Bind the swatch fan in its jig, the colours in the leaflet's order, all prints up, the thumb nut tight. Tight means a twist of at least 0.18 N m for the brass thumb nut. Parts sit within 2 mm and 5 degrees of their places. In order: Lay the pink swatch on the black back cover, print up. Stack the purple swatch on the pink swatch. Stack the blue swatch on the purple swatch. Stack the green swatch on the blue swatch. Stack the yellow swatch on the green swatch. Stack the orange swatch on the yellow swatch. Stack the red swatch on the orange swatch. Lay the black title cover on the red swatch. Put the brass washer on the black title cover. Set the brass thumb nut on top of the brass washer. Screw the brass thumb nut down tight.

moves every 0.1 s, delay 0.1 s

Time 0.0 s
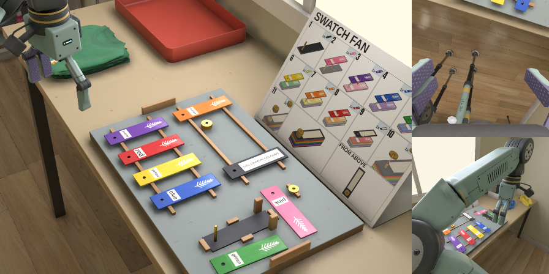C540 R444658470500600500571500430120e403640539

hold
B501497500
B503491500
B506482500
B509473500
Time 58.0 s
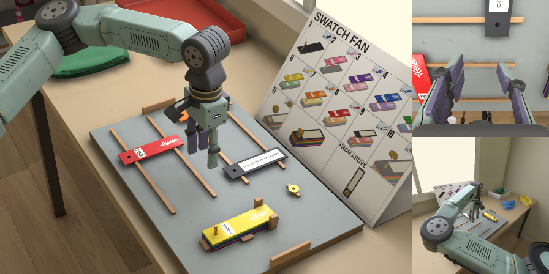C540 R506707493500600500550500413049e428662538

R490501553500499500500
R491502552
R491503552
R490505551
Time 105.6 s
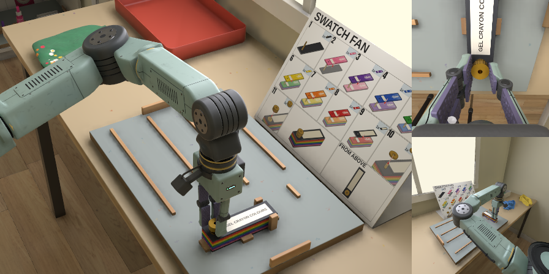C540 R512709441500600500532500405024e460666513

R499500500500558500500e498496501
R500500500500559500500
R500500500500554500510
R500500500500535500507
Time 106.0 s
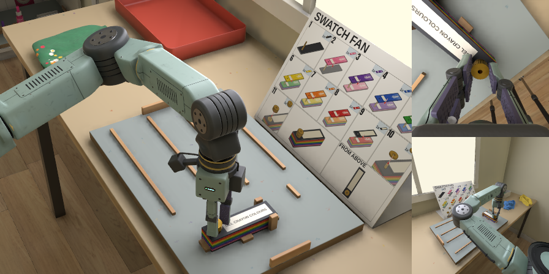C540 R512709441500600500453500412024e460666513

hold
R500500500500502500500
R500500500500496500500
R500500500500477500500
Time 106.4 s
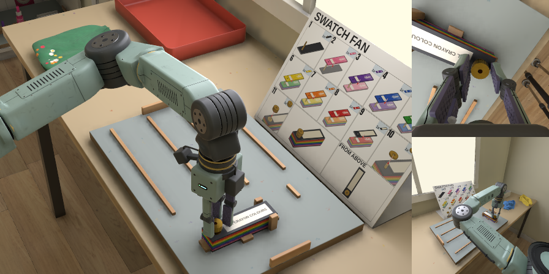C540 R512709441500600500444500417031e461667513

R500500500500456500500
R500500500500445500500
R500500500500441500500
R500500500500442500500
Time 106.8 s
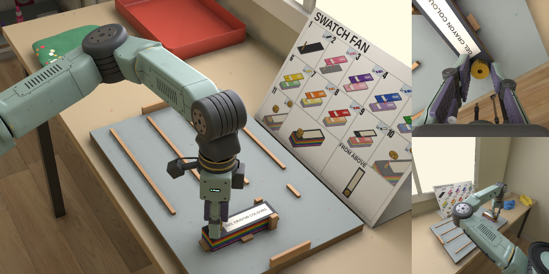C540 R512709441500600500511500401031e459663513

R501500500500441500500
R501500500500442500500e494482498
R501500500500442500500
R500499500500443500500
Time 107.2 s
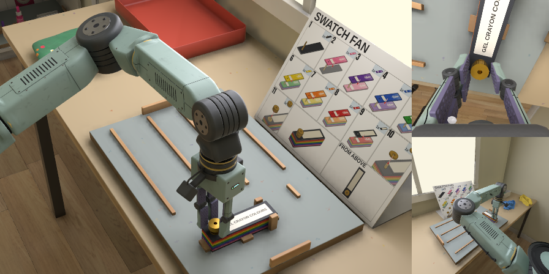C540 R512709441500600500581500442031e457656512

R500499500500441500500e498498501
R500500500500441499500
R500501500500442499500e501505502
R500499500500442500500e500501501
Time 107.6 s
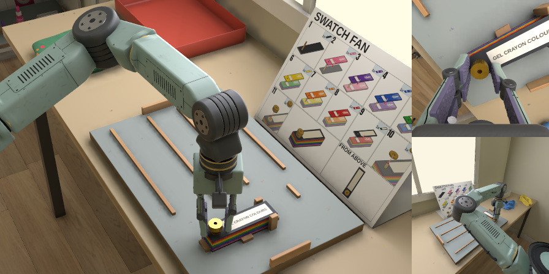C540 R512709441500600500598500522031e456654512

R500500500499442500500e499499501
R500500501500442500500e500501501
R500500501500443500500
R500500500500443500500e501504501
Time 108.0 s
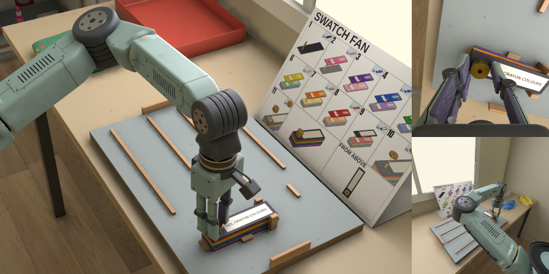C540 R512709441500600500549500587031e456654512

R500500500500443500500
R500500500500442500500e499498500
R500500500500442500500e500501500
R499500500500442500500
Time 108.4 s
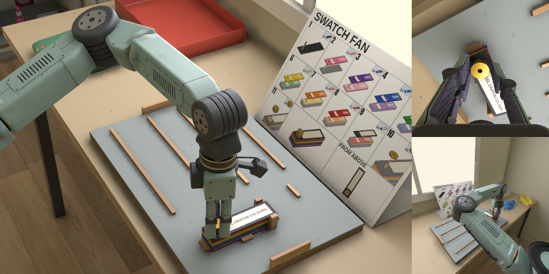C540 R512709441500600500479500598031e456654512

R499500500500442500500e501504501
R500499500500443500500
R500501500500442500500e502505501
R500500500500441500500e501503501
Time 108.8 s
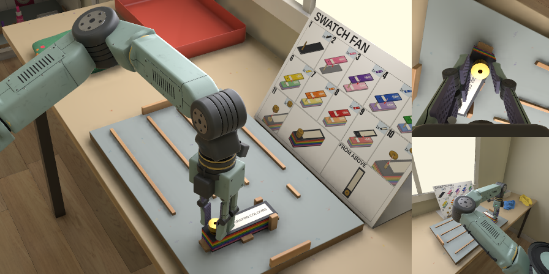C540 R512709441500600500409500540031e456655512

R500500499500447500500
R500500500500464500500
hold
hold
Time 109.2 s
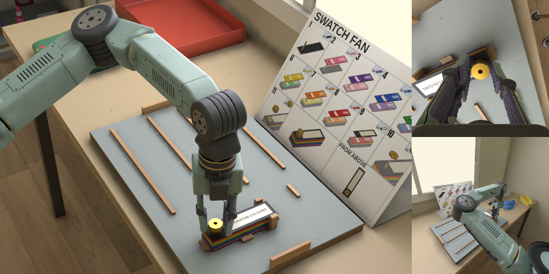C540 R512709441500600500400500490031e456653512

R500500500500500500486
hold
hold
hold
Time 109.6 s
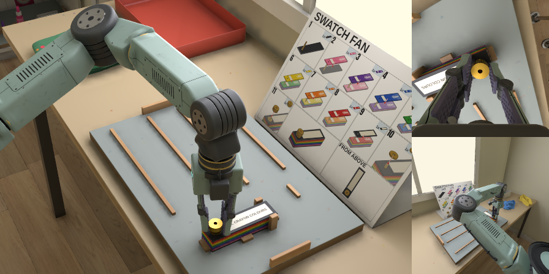C540 R512709441500600500401500490025e456653512

hold
hold
hold
hold
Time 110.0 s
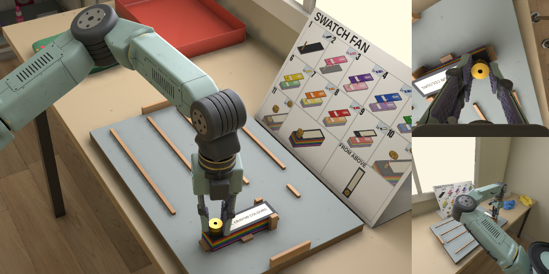C540 R512709441500600500400500490024e456653512

R500500500500523500500
R500500500500547500500
R500500500500558500500
R500500500500557500500e506518502
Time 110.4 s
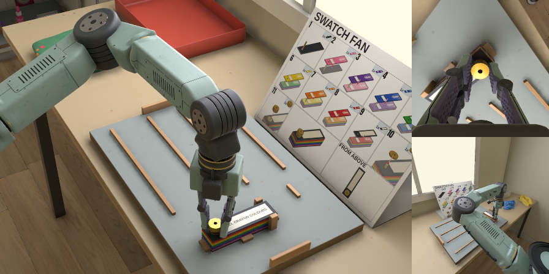C540 R512709441500600500409500541024e457657513

R500500500500559500500
R501500500500559500500
R501500500500558500500
R500500500500558500500
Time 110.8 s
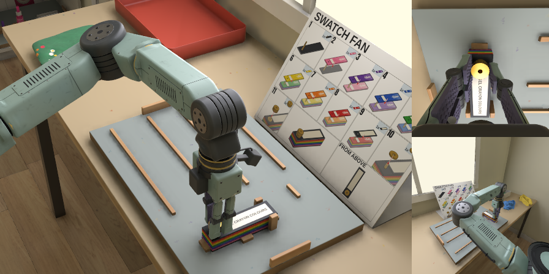C540 R512709441500600500469500595024e459663513

R500500500500558500500e501503500
R500500500500558500500
R500500500500558500500
R500500499500558500500e500498499
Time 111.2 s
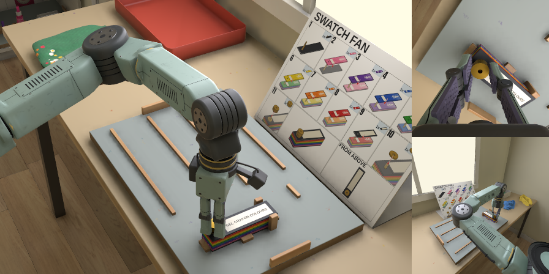C540 R512709441500600500540500592024e460665513

R500500499500558500500e498491499
R500500499500559500500
R500500500500558500500
R500500500500558500500e499498500
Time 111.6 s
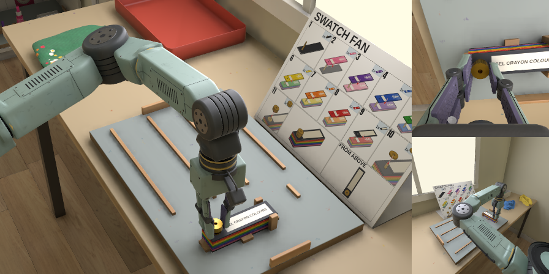C540 R512709441500600500598500522024e460666513

R500500500500558499500
R500501500500557499500
R500501500500558500500e500499500
R500501500500558500500e499495500
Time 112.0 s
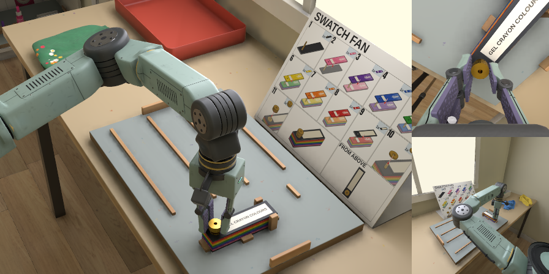C540 R512709441500600500581500442024e460665513

R500501500500558500500
R500500500500558500500e499497500
R500501500500558500500
R500501500500558500500
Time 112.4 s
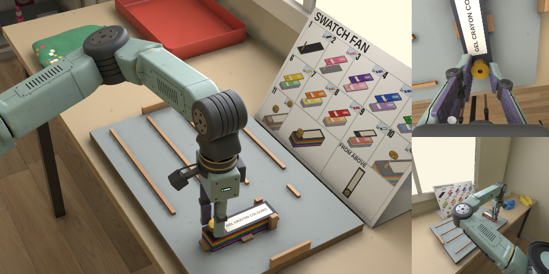C540 R512709441500600500511500401024e460665513

R499501500500558500500
R499501500500555500510
R500501500500536500507
R500500500
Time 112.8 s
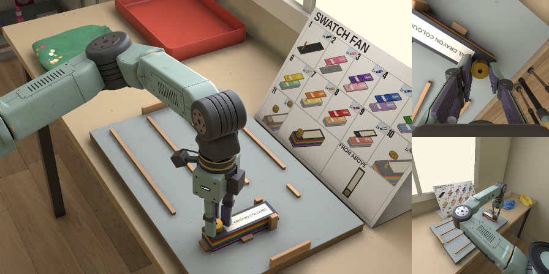C540 R512710441500600500444500417030e461669513

hold
R500499500500496500500
R500500500500477500500
R500500500500456500500
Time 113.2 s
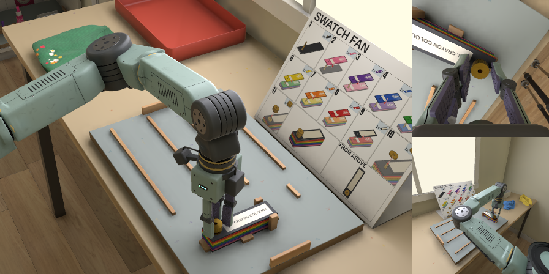C540 R512710441500600500453500412031e461668513

R500500500500444500500
R500500500500442500500
R501500500500441500500
R501500500500442500500e495484499
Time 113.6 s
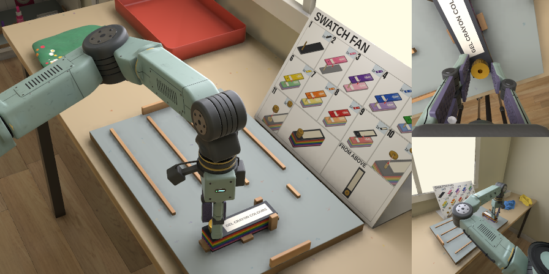C540 R512710441500600500532500405031e459663513

R500500500499442500500
R500500500500443500500
R500500500500443500500
R500499500500443500500
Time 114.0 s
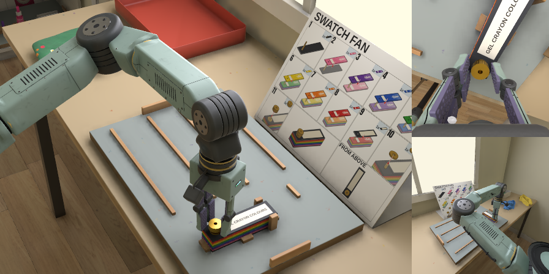C540 R512710441500600500592500460031e457656512

R500499500500441500500e498496500
R500500500500441500500
R501501500500441500500e500502501
R500500501500443499500e500503502
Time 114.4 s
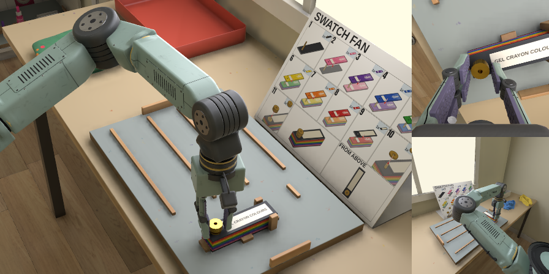C540 R512710441500600500591500541031e456654512

R500500500500441500500e500501501
R500500500500443500500e501502500
R500500500500442500500
R500500500500442500500e499500501
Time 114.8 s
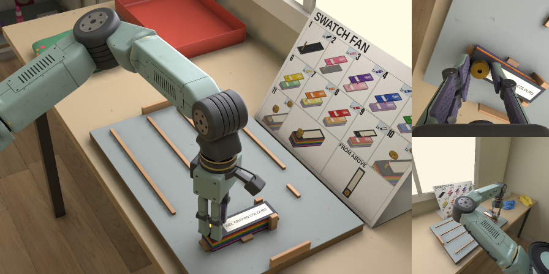C540 R512710441500600500531500595031e456655512

R500499500500441500500e500501501
R500500500500443500500e500500500
R499500500500443500500e501503501
R499500500500442500500
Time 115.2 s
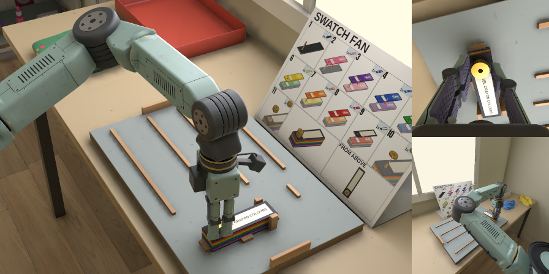C540 R512709441500600500450500587031e457655512

R500500500500442500500e500500500
R500500500500442500500e500501500
R500500500500442500500
R500500500500447500500
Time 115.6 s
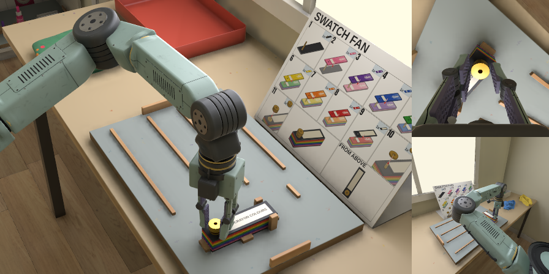C540 R512710441500600500402500521031e456654512

R500500500500465500500
R500500500
hold
R500500500500500500486
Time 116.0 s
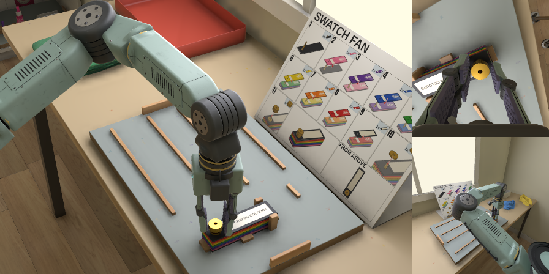C540 R512710441500600500400500490031e455651511

R500500500
hold
hold
hold
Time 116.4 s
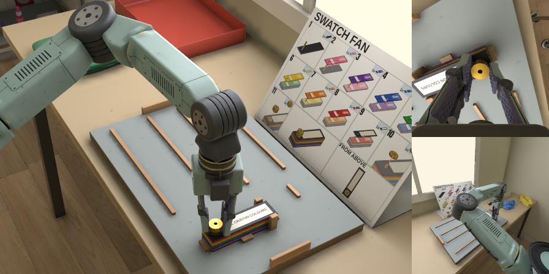C540 R512710441500600500401500490025e455651511

hold
R500500500500500500492
hold
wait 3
R500500500500523500500
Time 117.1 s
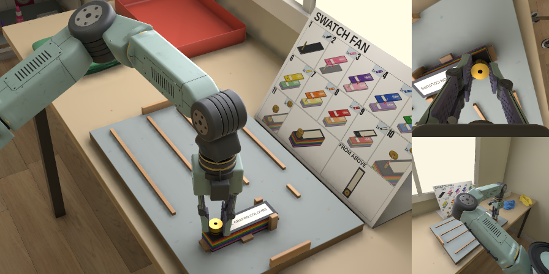C540 R512710441500600500401500490024e455651511

R500500500500547500500e506517504
R500500500500558500500
R500500500500558500500
R500500500500559500500
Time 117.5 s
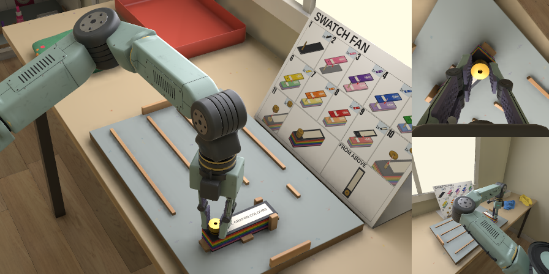C540 R512710441500600500409500541024e457656513

R500500500500558500500
R500500500500557500500
R501500500500558500500e506518500
R501500500500558500500
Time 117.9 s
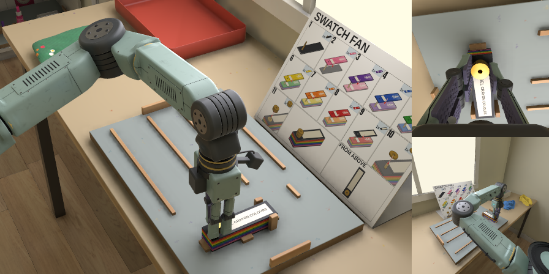C540 R512710441500600500469500595024e459662513

R500500499500559500500e502504499
R500500499500558500500e499495499
R500500500500558500500
R500500500500558500500e500500500
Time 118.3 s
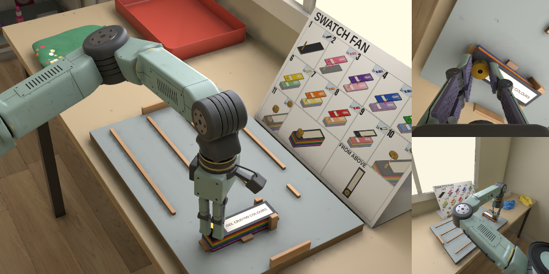C540 R512710441500600500559500581024e460665513

R500500500500558500500e499496500
R500500500500559500500
R500500500500559500500e501504500
R500500499500559500500e499497500
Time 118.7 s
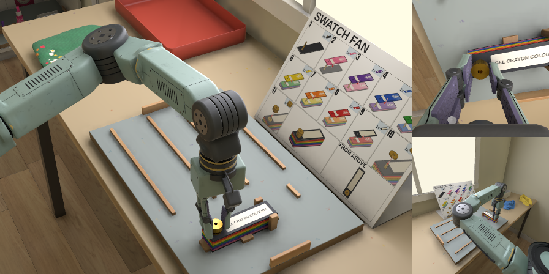C540 R512710441500600500599500511024e460665513

R500500499500557500500
R500500500500557500500
R500500500500558500500e499498500
R500500500500559500500
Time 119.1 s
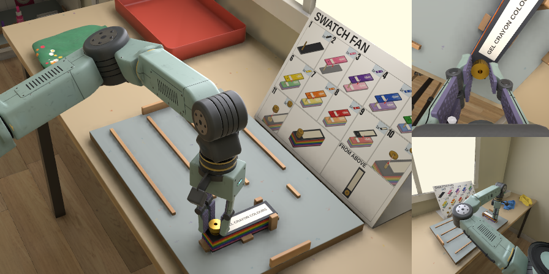C540 R512710441500600500575500434024e460665513

R500500500500559500500e500502501
R499500500500559500500e499499501
R499500500500558500500e498495501
R500500500500558500500
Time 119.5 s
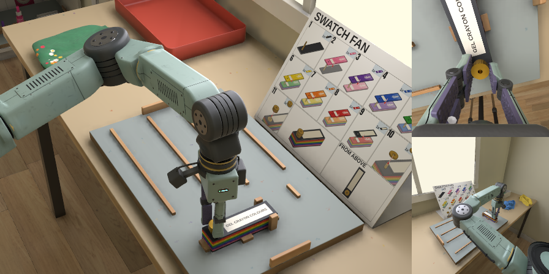C540 R512710441500600500501500400024e460665513

R500500500500554500510
R500500500500534500507
R500500500500513500500
hold
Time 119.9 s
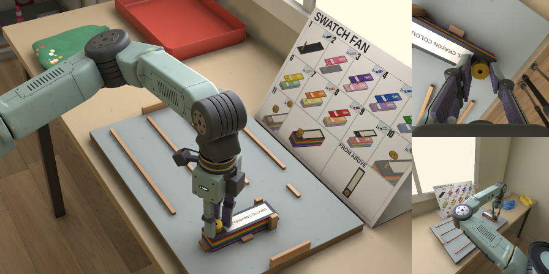C540 R512710441500600500443500418031e461667513

R500500500500496500500
R500500500500477500500
R500500500500456500500
R500500500500445500500
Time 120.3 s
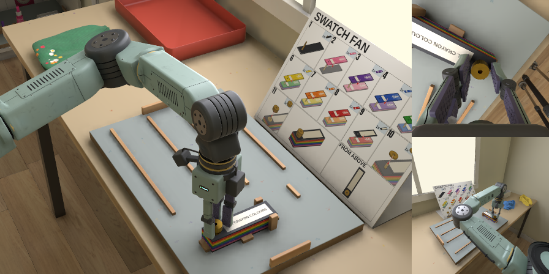C540 R512710441500600500461500408031e460665513

R500500500500442500500
R500500500500441500500
R501499500500441500500
R501500500500442500500
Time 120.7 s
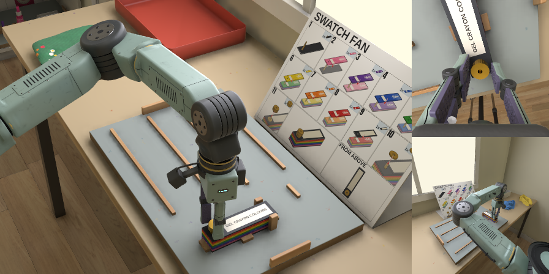C540 R512710441500600500542500409031e458660513

R500500500500442500500
R500500500500442500500
R500499500500442499500e497495500
R500500500500441499500
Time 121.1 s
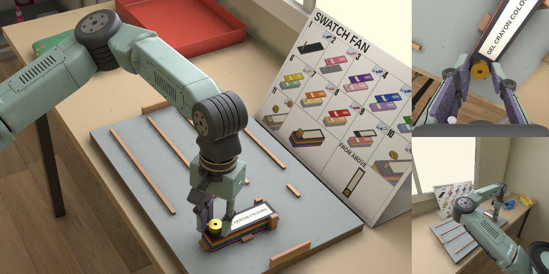C540 R512710441500600500595500470031e457655512

R500500500499442500500e501505502
R500499501499441500500
R500500501500442500500e499499501
R500500501500443500500e501503500
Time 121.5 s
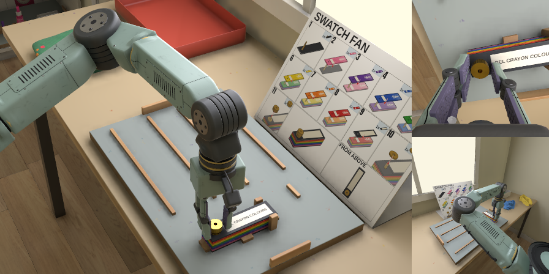C540 R512710441500600500586500551031e456654512

R500500500500442500500
R500501500500442500500e500500500
R500500500500442500500e501501500
R500500500500441500500e500500500
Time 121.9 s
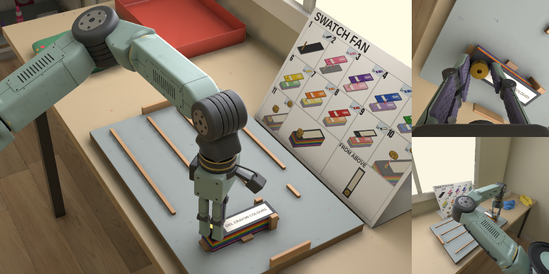C540 R512710441500600500521500598031e456655512

R500500500500442500500e500502501
R499500500500441500500
R500500500500442500500e501503501
R500500500500441500500e501502500
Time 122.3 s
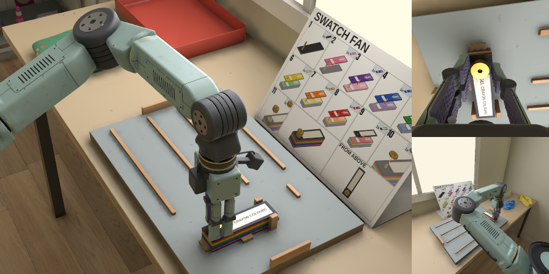C540 R512710441500600500441500581031e456655512

R500500500499442500500e500499499
R499500500500442500500e500500500
R499499500500446500500
R500500499500465500500
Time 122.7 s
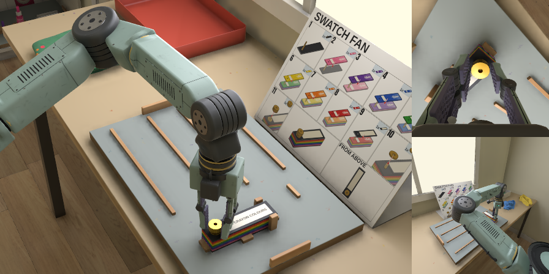C540 R512710441500600500401500511031e456654512

hold
R500500500
R500500501500500500469
hold
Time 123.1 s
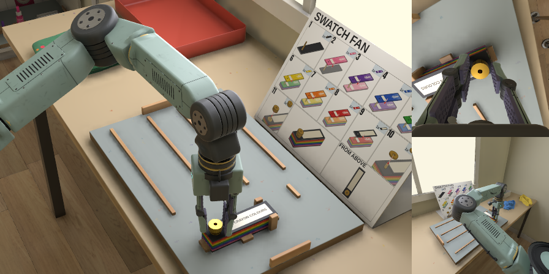C540 R512710441500600500400500490031e456653512

R500500500
hold
hold
hold
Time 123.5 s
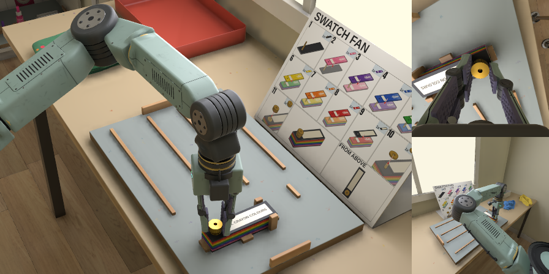C540 R512710441500600500401500490024e456653512

hold
hold
hold
hold
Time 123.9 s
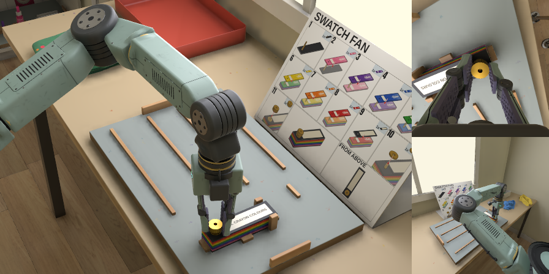C540 R512710441500600500400500490024e456653512

R500500500500522500500
R500500500500544500500e505516503
R500500500500554500500
R500500500500553500500
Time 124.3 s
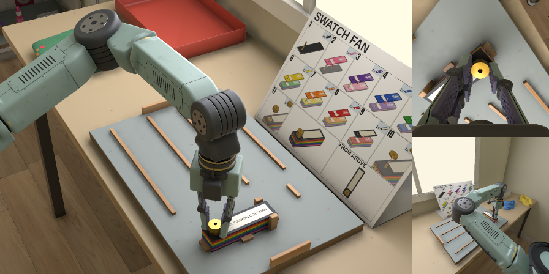C540 R512710441500600500408500538024e457658513

R501500499500554500500
R500500500500555500500
R500500500500555500500
R500500500500554500500e505515500
